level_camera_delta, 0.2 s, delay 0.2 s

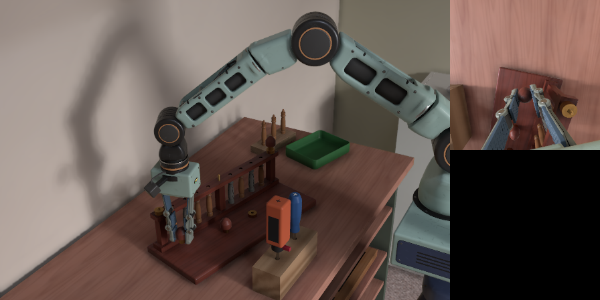R -136 843 1137, 0 100 0, -95 0 32, 26. Base. Camera 938, -2 48 88, 100 4 0

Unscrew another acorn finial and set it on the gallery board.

R500540500500500500491 B500500500
